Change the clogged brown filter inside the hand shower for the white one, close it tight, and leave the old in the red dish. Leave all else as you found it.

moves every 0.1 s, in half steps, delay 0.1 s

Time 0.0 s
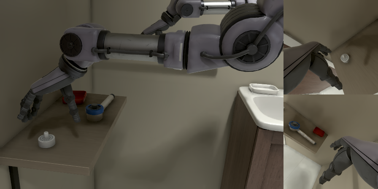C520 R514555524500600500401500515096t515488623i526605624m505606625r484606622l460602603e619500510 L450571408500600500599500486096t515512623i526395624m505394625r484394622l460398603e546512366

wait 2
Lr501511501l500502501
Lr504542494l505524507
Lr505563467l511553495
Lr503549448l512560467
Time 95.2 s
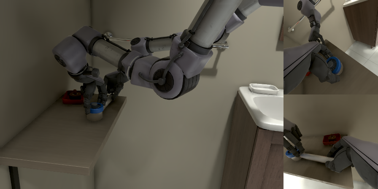C520 R475594504484571431403500522014t515531624i521558625m505561625r488543556l472541551e566525492 L467588465500600499469499405068t515495625i524412626m505412625r489460565l473462559e525542402

L502502501502398501500t500492500i499508500m500505500
L500500500501436503500t500496500i500504500m500505500
Lt500496500i500504500m500505500
Lt500497500i500503500m500501500
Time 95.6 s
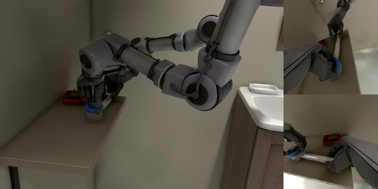C520 R475594504484571431403500522014t516531624i521558625m505561625r488543556l472541551e566525492 L467588465501600500534500406057t515489625i524418626m505417625r489460566l473462560e542546402

L501502498500508500500t500495500m500502500
L501502498500544500500t501481498i499508499m500509498r500500498l500500498
L501502498500584500500t502468493i499515498m500516496r500500497
L499500497500606500500t502466491i499516497m500517495r500500497l500500497
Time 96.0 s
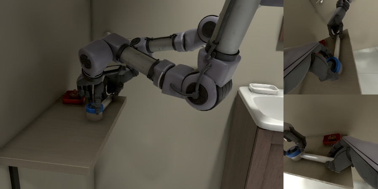C520 R475594504484571431403500523014t516531624i521558625m505561625r488543556l472541551e566525492 L467588465500600500524500403054t516488625i524419626m505418625r489460566l473462559e540546401

L501500498500612500500t502468492i499517497m500518496r500500497
L500500500501610498500t501473494i499515498m500515497r500500497l500500498
L500500500501610498500t501478496i499511499m500512498r500500497l500500498
L500500500501610498500t500483498i500507500m500509499r500500497l500500498
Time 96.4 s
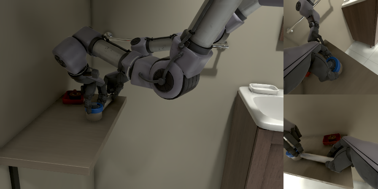C520 R475594504484571431403500523014t516531624i521558625m505561625r488543556l472541551e566525492 L467589465499600500449500414052t516487624i523421625m505420625r489460561l473462556e520540405

L502500501498610499500t500487499i500505500m500507499r500499497l500500498
L502500501498612499500t499491499i500504499m500505499r500499497l500499498
L502500501500600500500t499493500i500503500m500503500r500500499
L504498501500562500500t500497500i500501500m500501500r500501501l500500501
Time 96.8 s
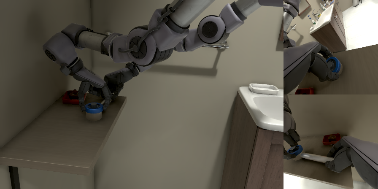C520 R475594504484571431403500523014t516531624i521558625m505561625r488543556l472541551e566525492 L466589464500600500403500477053t516489624i523421625m505420625r488459557l473462553e507524421

Rt502531487 L504498501498522499500t500499500i500500501m500499500
Lt500499500i500499500
L502500501500492500500t499500500i500499500m500499500
L504502501500456500500i500499500m500499500
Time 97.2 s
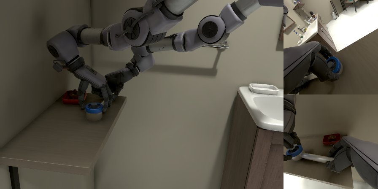C520 R475594504484571431403500523014t515531624i521558625m505561625r488543556l472541551e566525492 L466588465500600500400500504056t516490625i524419626m505418625r489460558l473462554e504517428

L503502499500416500500t499502500i500497500m500497500
L503502497500396500500t499506500i501494500m500493500r500500503l500500502
L503502497500392500500t500507500i501494500r500500505l500501503
L503502499501392498500t500503500m500497500r500500505l500500504
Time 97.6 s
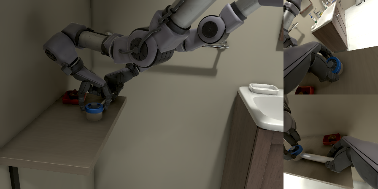C520 R475594504484571431403500522014t515531624i521558625m505561625r488543556l472541551e566525492 L467588465499600500411499455062t515493625i524416626m505415625r489460559l473462555e510530416

L503500499503390499500r500500504l500500503
L504500500502390501500t500498500r500500503
L504502501500392500500
L502502501500390500500
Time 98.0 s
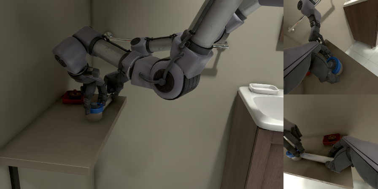C520 R475594504484571431403500522014t515531624i521558625m505561625r488543556l472541551e566525492 L467588465500600499470499405069t515496625i524412626m505412625r489460565l473462559e525542402

L500500500501400503500
L501500498501434503500
hold
L498500499
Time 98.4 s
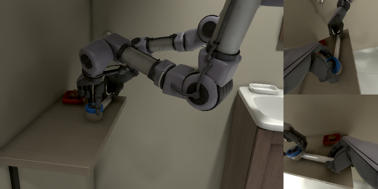C520 R475594504484571431403500523014t515531624i521558625m505561625r488543556l472541551e566525492 L467588465501600500535500406068t515495625i524412626m505412625r489460566l473462559e543546402

hold
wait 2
Lt500498500i500501500m500504500
L503502499500502500500t500494500i500505500m500505500
Lt500491500i499508500m500505500
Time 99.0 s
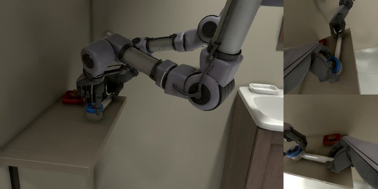C520 R475594504484571431403500523014t515531624i521558625m505561625r488543556l472541551e566525492 L467588465500600500536500407067t515494625i524412626m505413625r489460566l473462559e543546402

Lt500496500i500503500m500505500
Lt500497500i500503500m500501500
L501500498500508500500t500495499m500503499
L501502498498544499500t501481497i499509499m500509498r500500498l500500498
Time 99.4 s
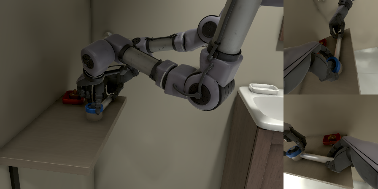C520 R475594504484571431403500523014t515531624i521558625m505561625r488543556l472541551e566525492 L467588465500600500536500407056t515489625i524417626m505417626r489460566l473462559e543546402

L501502498498584499500t502469493i499516497m500516496r500500497
L499500497500604500500t502467492i499517497m500517496r500500497l500500497
L498500499501610498500m500517496r500500497
L498498499501610498500t502472494i499514498m500515497r500500497l500500498
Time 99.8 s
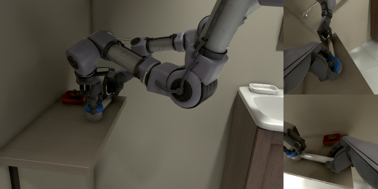C520 R475594504484571431403500523014t515531624i521558625m505561625r488543556l472541551e566525492 L467589465499600499486499401052t515486624i523420625m505418625r489460563l473462557e530544401

L500498500501610498500t501477496i499511499m500512498r500500497l500500498
L502500501501608498500t501482497i499509499m500510499r500500497l500500498
L501500503499608497500t501486498i500506499m500508499r500499497l500499498
L501500503498610499500t500489499i500504500m500506500l500499498
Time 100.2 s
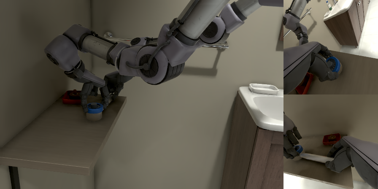C520 R475594504484571431403500523014t515531624i521558625m505561625r488543556l472541551e566525492 L467589464499600500419499441052t515487624i523420625m505419625r489460559l473462554e513533412

L502498501500600500500t499492500i500503500m500504500
L504498501501562498500t499497500i500501500m500501500r500501501l500501500
Lt499499500i500500499m500499500l500501501
Lt499499500i500499500
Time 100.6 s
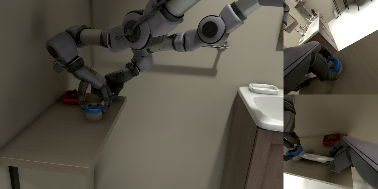C520 R475594504484571431403500523014t515531624i521558625m505561625r488543556l472541551e566525492 L466589465500600501400500503054t516488625i524419625m505419626r488459558l473462553e505517427

L504500501497492501500t499500500m500499500l500500501
L504500501497456501500i500499501m500499500
L503502499500416500500t500502500i500497500m500497500
L501502496500396500500t500506500i501494500m500493500r500500502l500500502
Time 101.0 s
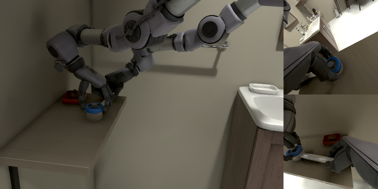C520 R475594504484571431403500522014t515531624i521558625m505561625r488543556l472541551e566525492 L467588465500600500400500491057t515490625i524418626m505417625r489460558l473462554e506520425

L503502497500390500500t500507500r500500505l500500504
L504502500502392501500t500504500m500497500r500500505l500500504
L503502499503392499500t500501500r500500505l500500503
L503500499503390499500t500499500m500501500l500500502
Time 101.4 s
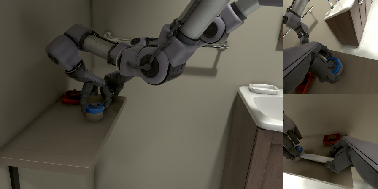C520 R475594504484571431403500522014t515531624i521558625m505561625r488543556l472541551e566525492 L467589465499600499435499424069t515496625i524412626m505411626r489460563l473462557e517537408

L500500500502390501500i500501500m500502500
L502502501500390500500t500496500i500504500m500505500
L502502501500396500500t500493500m500505500
L500500500501436503500t500491500i500505500m500505500
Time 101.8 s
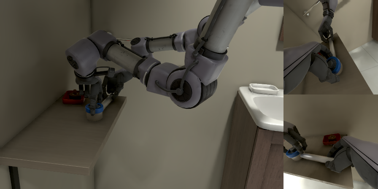C520 R475594504484571431403500522014t515531624i521558625m505561625r488543556l472541551e566525492 L467589465501600500509499400066t515495625i524413626m505413626r489460566l473462559e535546401

Lt500496500i500505500m500505500
L499500497499498502500t500497500i500505500m500501500
L501500498499508502500t500494500i500502500m500503499
L501502498498544499500t501480497i499508499m500510498r500499498l500500498
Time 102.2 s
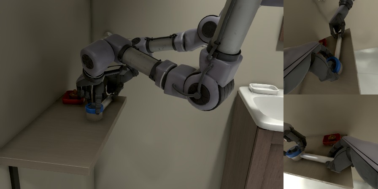C520 R475594504484571431403500522014t515531624i521558625m505561625r488543556l472541551e566525492 L467589465500600500536500407056t515489625i524418626m505417626r489460566l473462559e543546402

L501502498498584499500t502468493i499515498m500516496r500500497
L499500497500606500500t502466492i499516498m500517496r500500497l500500497
L501500498501610498500t502468492i499517497m500518496r500500497
L500500500501608498500t501472494i499515498m500516497r500500497l500500498
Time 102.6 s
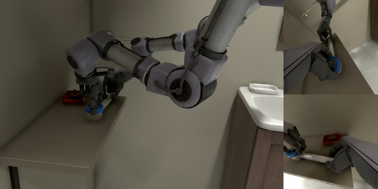C520 R475594504484571431403500523014t515531624i521558625m505561625r488543556l472541551e566525492 L467589465499600499485499401052t515486625i524419625m505418625r489460563l473462557e530544401

L500500500501608498500t501477496i499512499m500513498r500500497l500500498
L500500500501610498500t501481497i499509499m500510498r500499497l500500498
L500500500501610498500t501486498i500506500m500508499r500499497l500499498
L502500501498610499500t500489499i500505500m500506499l500499498
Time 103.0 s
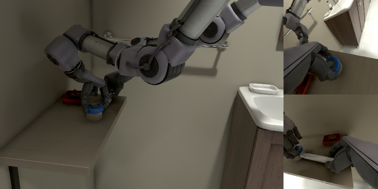C520 R475594504484571431403500523014t515531624i521558625m505561625r488543556l472541551e566525492 L467589465499600500419500441052t515487625i523420625m505419625r489460559l473462554e513533412

L502500501498604499500t500492500i500503500m500504500
L504498501498564499500t500497500i500501500m500502500r500500501l500501500
Lt500499500i500500499m500499500l500501501
Lt499499500i500499500
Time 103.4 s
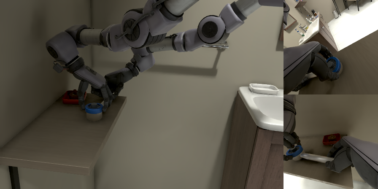C520 R475594504484571431403500523014t515531624i521558625m505561625r488543556l472541551e566525492 L466589465500600500400500503054t516489625i524420626m505419626r488459557l473462553e504517427

L502500501500492500500t499500500i500499500m500499500l500500501
L502502501500456500500i500499500m500499500
L503502499500416500500t499502500i500497500m500497500
L504502495500396500500t500507500i501494500m500493500r500501502l500500502
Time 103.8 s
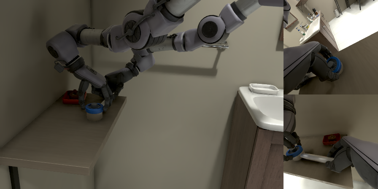C520 R475594504484571431403500522014t515531624i521558625m505561625r488543556l472541551e566525492 L466589465500600500400500491057t516490625i524418625m505417626r488459558l473462554e506520425

L503502497500392500500t500507499i501494500r500501505l500500503
L503502499501390498500t500504500m500497500r500501506l500500504
L503502499503390499500t499500500i500499500l500500503
L503502499502392501500t500499500m500501500r500500503l500500502
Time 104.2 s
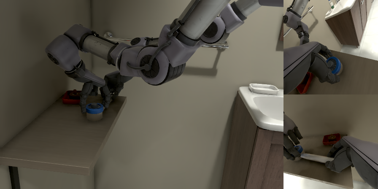C520 R475594504484571431403500522014t515531624i521558625m505561625r488543556l472541551e566525492 L467589465500600499435499424070t515496624i524412625m505411626r489460563l473462557e517537408

L502502501502390501500
L501500503502390501500t500499500l500500501
L502500501499398502500
L501500498499434502500
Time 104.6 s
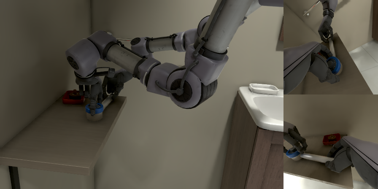C520 R475594504484571431403500522014t515531624i521558625m505561625r488543556l472541551e566525492 L467589465501600500508500400069t515495624i524412625m505412626r489460566l473462559e535546401

L500500500501474503500
hold
hold
L503502499498502499500t500499500i500502500m500502500
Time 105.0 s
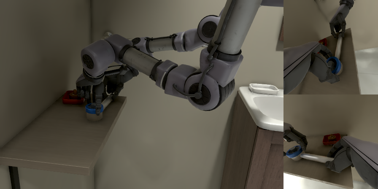C520 R475594504484571431403500522014t515531624i521558625m505561625r488543556l472541551e566525492 L467588465500600500537500407068t515495625i524412625m505412626r489460566l473462560e543546402

L503502499498504499500t500496500i500505500m500505500
Lt500492500m500505500
Lt500496500i500505500m500505500
Lt500496500i500505500m500505500
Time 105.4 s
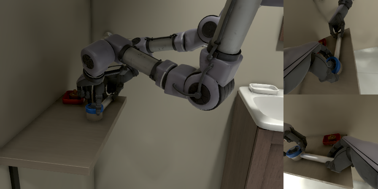C520 R475594504484571431403500522014t515531624i521558625m505561625r488543556l472541551e566525492 L467589465500600500536500407060t515491625i524416625m505416626r489460566l473462560e543546403

L501500498500508500500t500496500m500501500
L501502498500544500500t500501500i500501500
L500502496500584500500t501487498i500506499m500507498r500500499l500500499
L498500495500604500500t501474495i499513498m500515496r500500497l500500497
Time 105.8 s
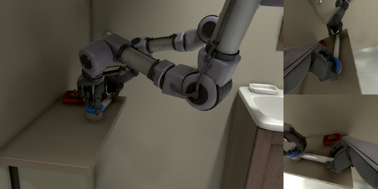C520 R475594504484571431403500523014t515531624i521558625m505561625r488543556l472541551e566525492 L467589465500600500523500403056t515489625i524419625m505417626r489460566l473462560e540546402

L499500497501610498500t502464491i499518497m500518495
L501498498501612498500t501470493i499516498m500516496r500500497l500500498
L501498498501610498500t502471494m500516497r500500497l500500498
L500500500499608497500t502476496i499513499m500514498l500500498
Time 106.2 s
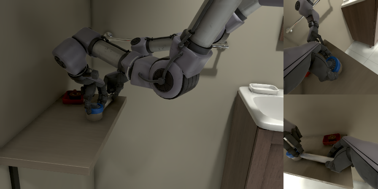C520 R475594504484571431403500523014t515531624i521558625m505561625r488543556l472541551e566525492 L467589465499600500448499415052t515486624i523420625m505419625r489460563l473462557e520540405

L500498500499610497500t502481497i499510499m500511498r500500497l500500498
L500498500500610500500t501485498i499508499m500509498l500499498
L502500501500602500500t500490499i500505500m500506499
L502498501498562499500t500496500i500502500m500502500r500500501l500500501
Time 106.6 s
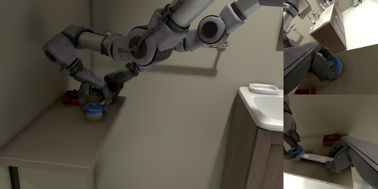C520 R475594504484571431403500523014t515531624i521558625m505561625r488543556l472541551e566525492 L466589465500600500403500477053t515487624i523420625m505419625r489460559l473462554e507524421

Lt500499500i500499500m500499500
Lt499499500
L502500501500492500500t499500500i500499500m500499500
L502500501500456500500i500499500m500499500
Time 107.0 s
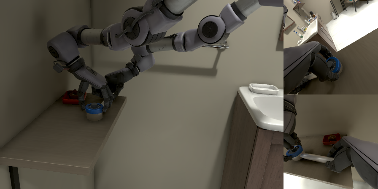C520 R475594504484571431403500523014t515531624i521558625m505561625r488543556l472541551e566525492 L467589465500600500400500504056t516489625i524419625m505418626r489460560l473462555e504516428

L503502499500416500500t499502500i500497500m500497500
L504502495500396500500t500506500i501493500m500494500r500500502l500500501
L503502497500392500500t500508500i501493500m500494500r500500504l500501503
L503502499501392498500t500504500i500496500m500497500r500500504
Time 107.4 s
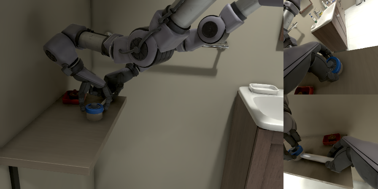C520 R475594504484571431403500522014t515531624i521558625m505561625r488543556l472541551e566525492 L467589465499600499411499455062t515492625i524415625m505415626r489460560l473462555e510530416

L503502499503390499500r500500503l500500503
L503502499502390501500t500498500i500501500r500500502
L502502501500390500500t500499500m500502500r500500502
L502500501500390500500t500496500i500505500m500505500
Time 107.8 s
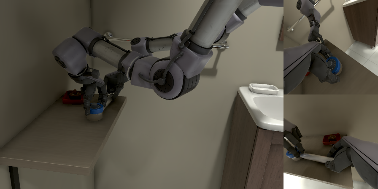C520 R475594504484571431403500522014t515531624i521558625m505561625r488543556l472541551e566525492 L467589465500600499469499405070t515496625i524411625m505411626r489460565l473462559e525542402

L502500501501398503500t500493500m500505500
L502500501501436503500t500490500i500505500m500505500
Lt500496500i500505500m500505500
Rt501531487i499483493 Lt500497500i500505500m500500499
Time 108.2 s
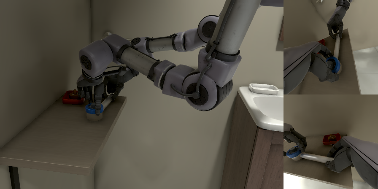C520 R475594504484571431403500522014t515531624i521558625m505561625r488543556l472541551e566525492 L468589465501600500534500406058t515489625i524416625m505416626r489460566l473462559e542546402

L501502498499508502500t500494499i500503500m500503499r500500499
L501502498499544502500t501480497i499508499m500510498r500500497l500500498
L499502497498584499500t502468493i499515498m500517496
L497500497498606499500t502467492i499516498m500517496r500500497l500500497
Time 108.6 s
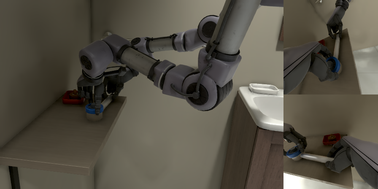C520 R475594504484571431403500523014t515531624i521558625m505561625r488543556l472541551e566525492 L467589465500600500524500403054t515487624i524419625m505417625r489460565l473462559e540546401

L499500497501610498500i499516498m500517497r500500497
L501500498501610498500t502472494i499514498m500515497r500500497l500500498
L500500500501608498500t501476496i499511499m500513498r500500497l500500498
L500500500501610498500t501482497i499509499m500510498r500499497l500500498
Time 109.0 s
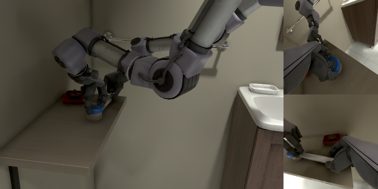C520 R475594504484571431403500523014t515531624i521558625m505561625r488543556l472541551e566525492 L467589465499600499449499414052t515486624i523420625m505418625r489460561l473462556e520540405

L500500500499610497500t500486498i500506499m500508499l500499498
L502500501498608499500t500490499i500504500m500506499r500499498l500499498
L504500501498602499500t500493500i500503500m500504500
L504498501499566497500t500497500i500501500m500501500r500501500l500501500
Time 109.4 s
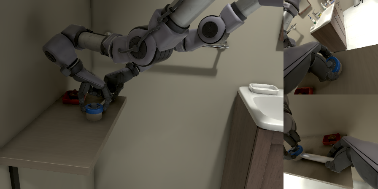C520 R475594504484571431403500523014t515531624i521558625m505561625r488543556l472541551e566525492 L466589464500600500403500476053t515487624i524420625m505418625r488459558l473461553e507524421

Lt500499500i500499500m500499500r500501501l500501501
Lt499499500
L502500501499492502500t499500500i500499500m500499500l500500501
L502502501499456502500i500499500m500499500
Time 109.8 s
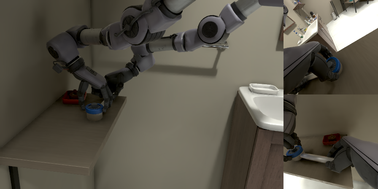C520 R475594504484571431403500523014t515531624i521558625m505561625r488543556l472541551e566525492 L467589465501600500400501504056t516489625i524419625m505417625r489460558l473462553e504516428

L503502499500416500500t499502500i500497500m500497500
L504502495500394500500t500507500i501493500m500493500r500500502l500500502
L503502497500392500500i501493500r500500505l500500503
L503502499500390500500t500504500i500497500m500497500r500500506l500500504
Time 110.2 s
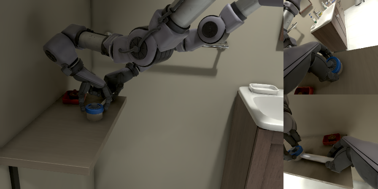C520 R475594504484571431403500523014t515531624i521558625m505561625r488543556l472541551e566525492 L467589465499600499410499456063t515492625i524415625m505414625r489460559l473462554e510529416

L503500499503390499500t500500499m500501500r500500505l500500503
L503502499502388501500t500499500m500501500l500500502
L503502499502392501500
L501500503502392501500r500500501l500500501
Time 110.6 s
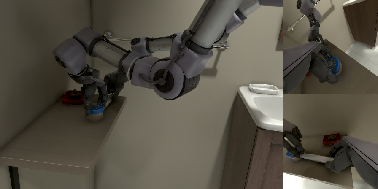C520 R475594504484571431403500523014t515531624i521558625m505561625r488543556l472541551e566525492 L467589465500600499470499405068t515495624i524412625m505411625r489460565l473462559e525542402

L500500500500398500500
L500500500499436502500
L500500500501474503500
hold
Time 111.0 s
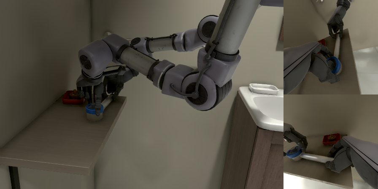C520 R475594504484571431403500523014t515531624i521558625m505561625r488543556l472541551e566525492 L467589465501600500535499406068t515495625i524412625m505411625r489460566l473462559e542546402

hold
L503502499t500499500i500502500m500502500
L503502499497502501500t500496500i500505500m500505500
Lt500492500m500505500
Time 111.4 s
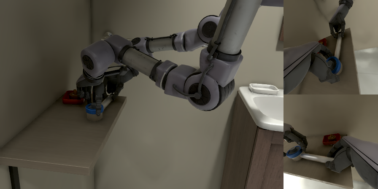C520 R475594504484571431403500523014t515531624i521558625m505561625r488543556l472541551e566525492 L467589465500600500536500407067t515495625i524413625m505413625r489460566l473462559e543546402

L501500498500502500500t500496500i500505500m500505500
Lt500496500i500505500m500505500
L501500498500508500500t500497500m500501500
L501502498498544499500t500496500i500499500
